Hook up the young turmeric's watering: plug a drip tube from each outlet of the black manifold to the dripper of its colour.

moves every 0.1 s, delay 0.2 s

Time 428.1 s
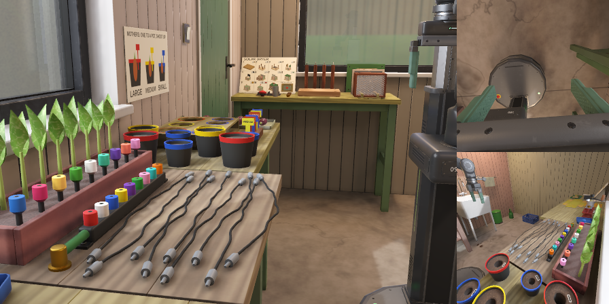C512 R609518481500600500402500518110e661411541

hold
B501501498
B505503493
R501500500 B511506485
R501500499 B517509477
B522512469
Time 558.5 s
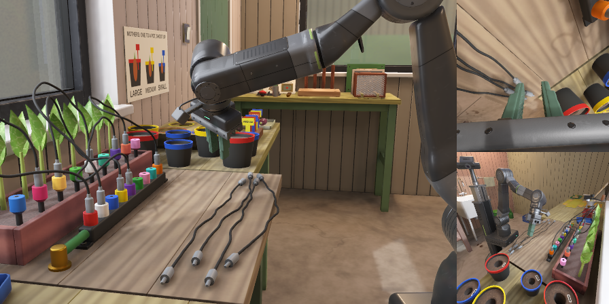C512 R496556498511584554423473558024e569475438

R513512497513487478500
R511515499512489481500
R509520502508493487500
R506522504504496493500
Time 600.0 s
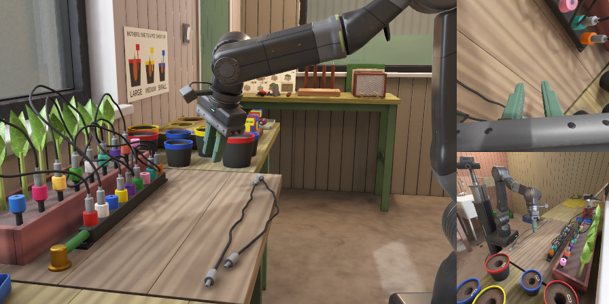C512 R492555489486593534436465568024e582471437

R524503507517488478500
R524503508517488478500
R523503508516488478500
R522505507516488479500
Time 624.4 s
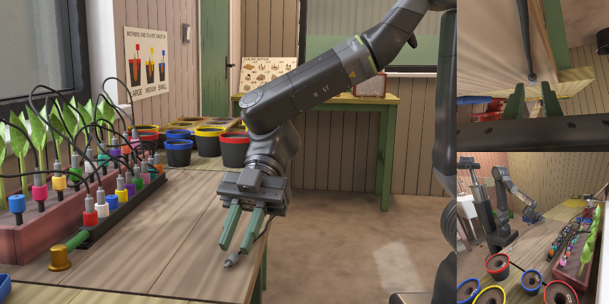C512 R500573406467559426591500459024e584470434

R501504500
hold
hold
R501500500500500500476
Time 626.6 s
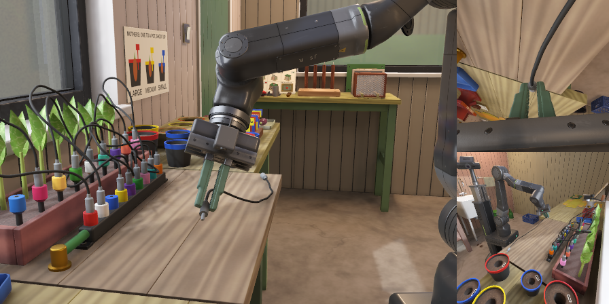C512 R487557416475584452593535513011e586470431

R480493518521482511500
R480494519521482511500
R479494519521482511500
R479493519521482511500
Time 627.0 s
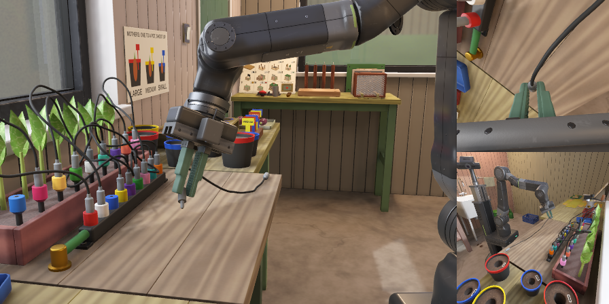C512 R477554425471592476575538554011e582471429

R479493519521482511500
R479494519521482511500
R479494519521482512500
R479493520521482512500
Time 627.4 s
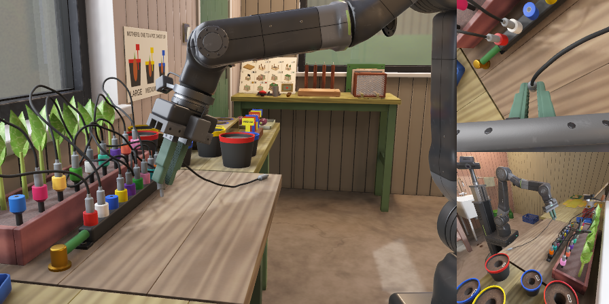C512 R468552433461592493554528579011e580471428

R478494521521482511500
R473498523519484510500
R469504523516486509500
R473511518509492506500
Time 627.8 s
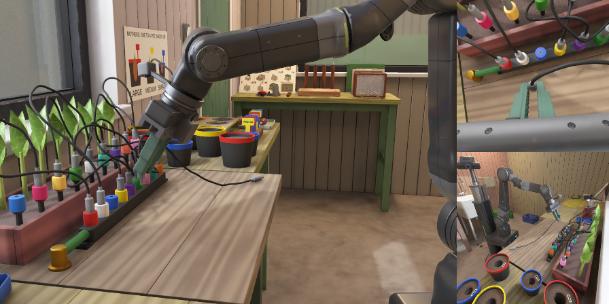C512 R458550442447584508527507596011e576472428

R480515511503498502500
R489510505
R497503502500500500500
hold
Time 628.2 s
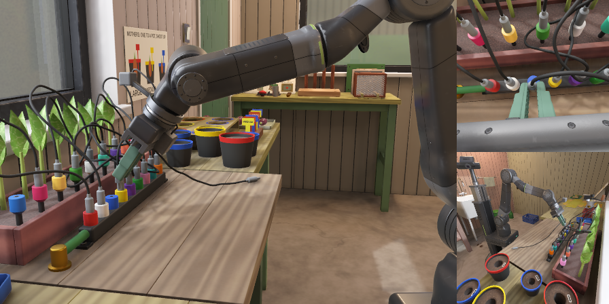C512 R448555448442581511519500598011e568476429

hold
R501500499
hold
hold
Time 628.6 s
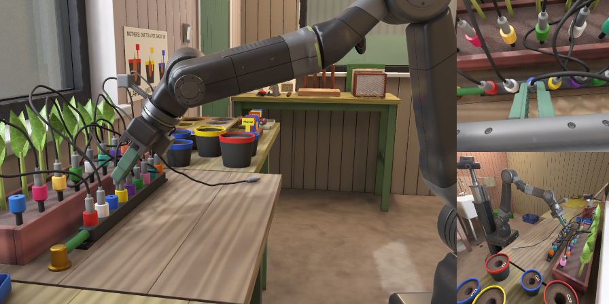C512 R448555448442581511519500598011e568476429

hold
hold
hold
hold
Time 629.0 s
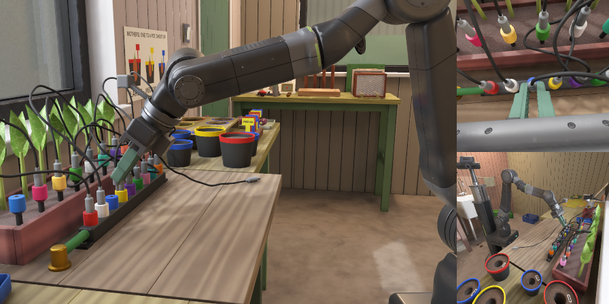C512 R448555447442581511519500598011e568476429

hold
R496501501
R491503502501500501500
R493505502
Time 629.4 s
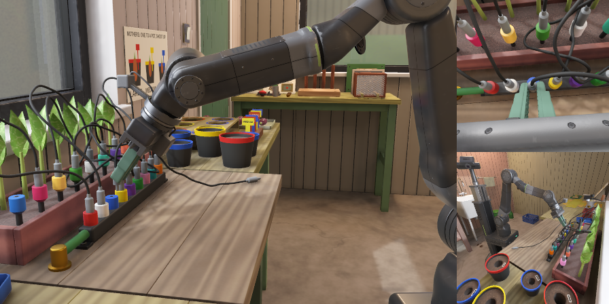C512 R447556448442581511519500598011e567476429

R497505501
R500506500
R501507500500500499500
R501509500
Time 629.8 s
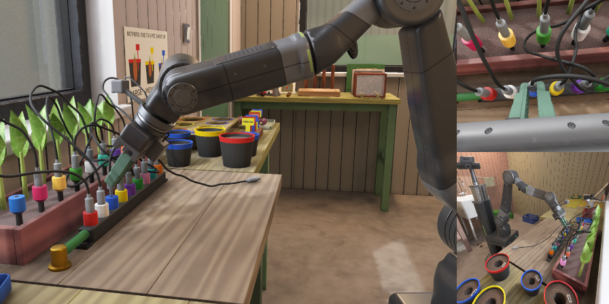C512 R445559448442581512519500598011e564477429

R500512500500500498500
R500515500
R500518500500500498500
R500516500499500497500
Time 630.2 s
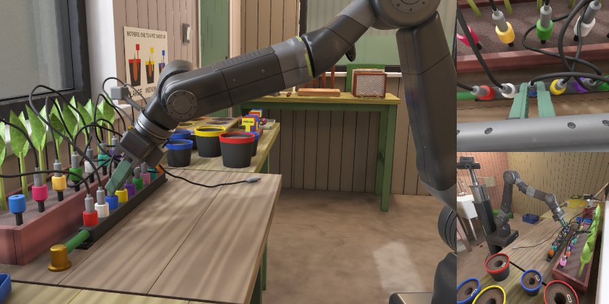C512 R445562448443581512519499598011e563478429

R500516500499500497500
R500507500500500499500
R501499500500500500500
R501497500
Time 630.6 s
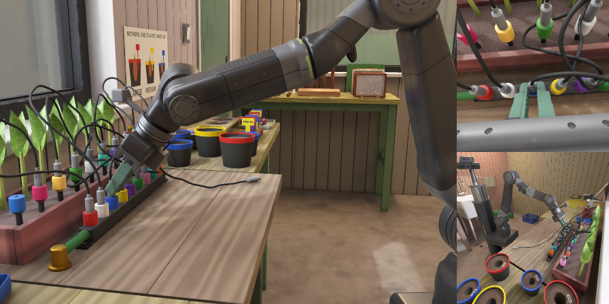C512 R445562448442580512519499598011e563478429

hold
R501496500500500501500
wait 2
R500501500500500500500
R500504500500500499513
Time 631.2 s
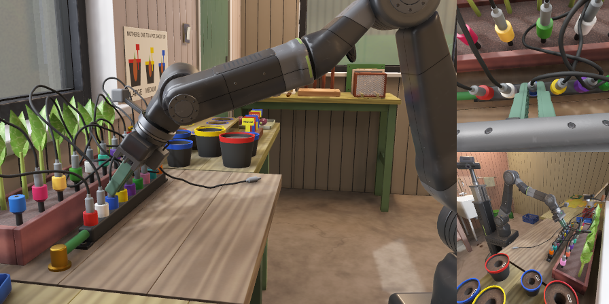C512 R445562448442581512519500598011e563478429

R500505500
hold
hold
hold
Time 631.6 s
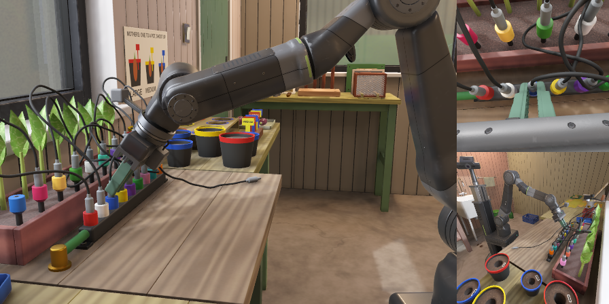C512 R445562448442581512519499598011e563478429

hold
R503497500
R510486499500500501500
R518474498
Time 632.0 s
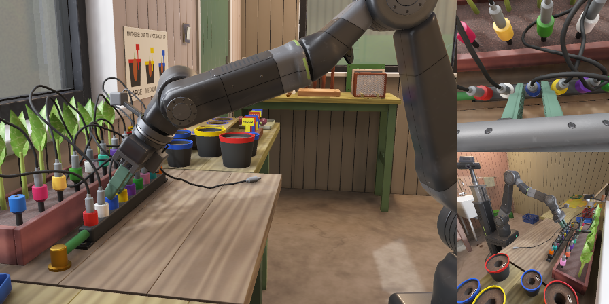C512 R445563448443581512519499598024e562478429

R529467500501499499500
R536468505502497495500
R538480516504493486500
R535494526507489478500
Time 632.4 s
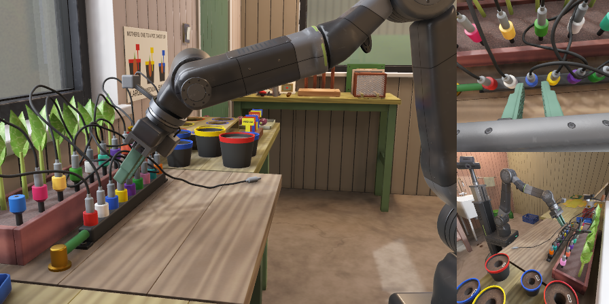C512 R454552448443581512518498598024e576473429

R530502532508488475500
R527505532508488474500
R526506532509487473500
R526506533509487474500
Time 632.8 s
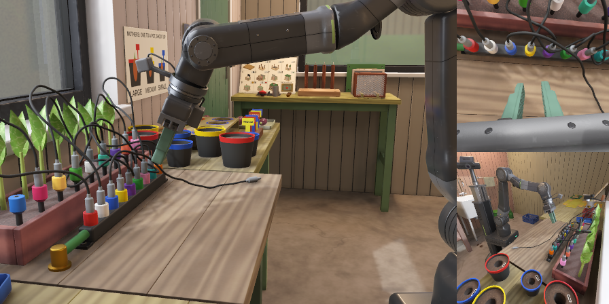C512 R469549459469594514500486599024e574473432

R526506533508488474500
R525506532509488474500
R525506532509487474500
R525506531509487474500
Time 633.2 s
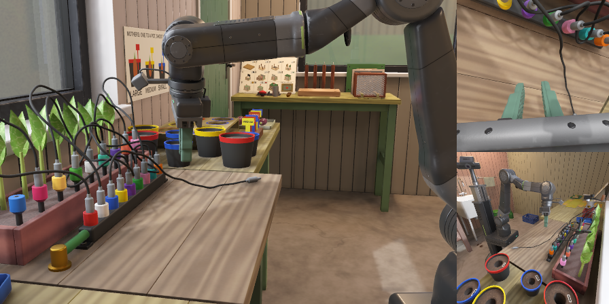C512 R480552473503597523474479594024e564477436

R524506531509487474500
R524506531509488474500
R525506531509488474500
R524507531509487475500
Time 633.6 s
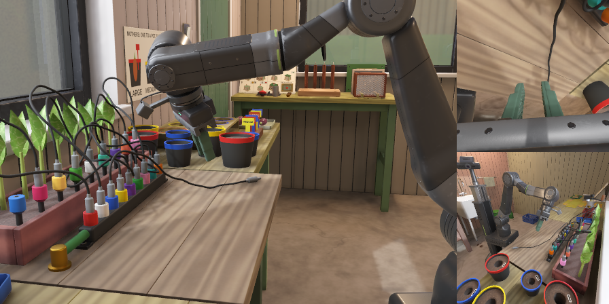C512 R490554487533586538448483584024e555482438

R524512530508488477500
R522519528507490480500
R516523520504494488500
R510523511502498495500
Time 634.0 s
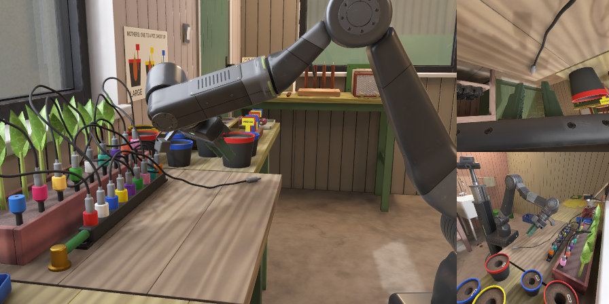C512 R502560502553562557428498570024e549486442

R506514504
hold
hold
hold
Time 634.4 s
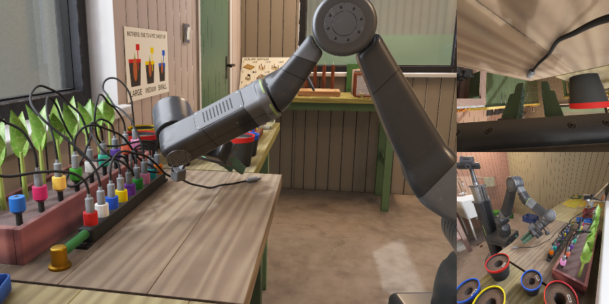C512 R504567505555559559427500568024e547488443

hold
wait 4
R506501504500503500500
R510503508500507500500
R513504510500511500500
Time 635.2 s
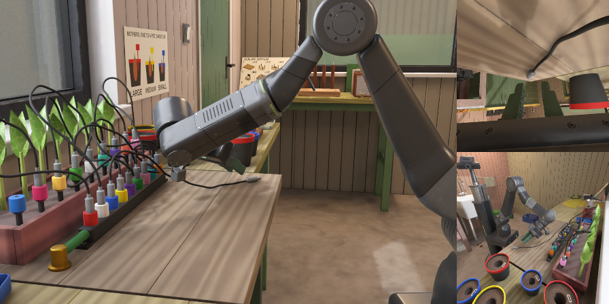C512 R505567505556559558428500570024e547488444

R513504511500513500500
R513505511500514500500
R513506510500513500500
R510508508500508500500
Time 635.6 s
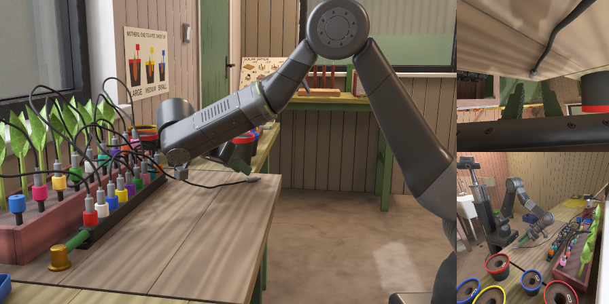C512 R510569510566559547442500582024e545491449

R507511505
R504511502500501500500
R502508500
hold
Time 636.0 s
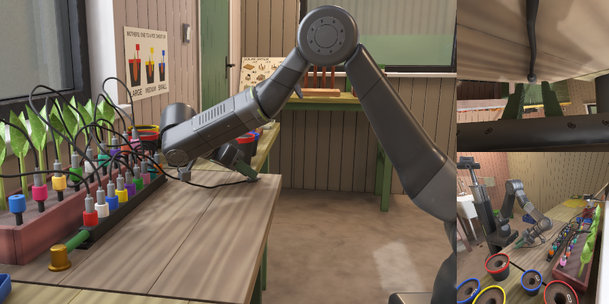C512 R514574513569559541449500586024e543493453

hold
R501499500500500500476
hold
hold
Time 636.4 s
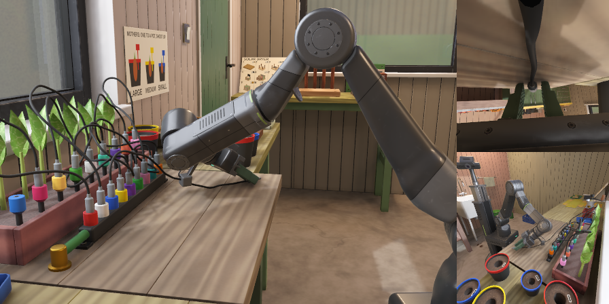C512 R514575513570559541449500586024e542494453

hold
hold
hold
hold
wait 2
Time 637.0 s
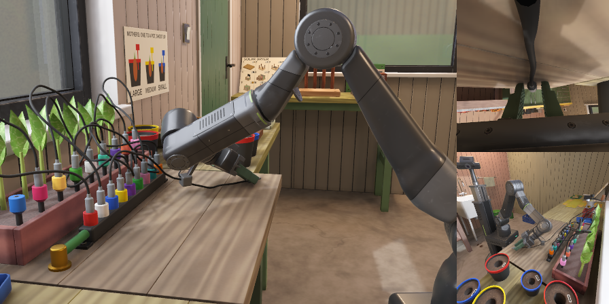C512 R514575513570559541449500586013e542494453

hold
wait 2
R501487499
R500474497500500501500
R494464487500501505500
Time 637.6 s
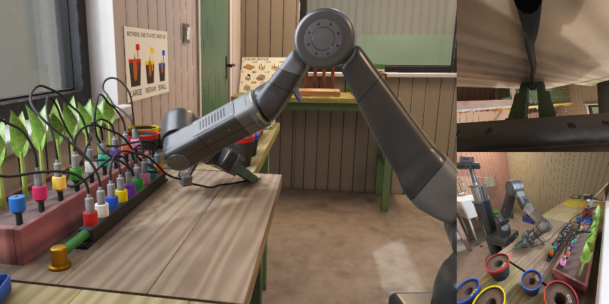C512 R514571513570559541449500586012e543493453

R486461476499503508500
R478468462498505514500
R471477451496507519500
R468481446496508522500
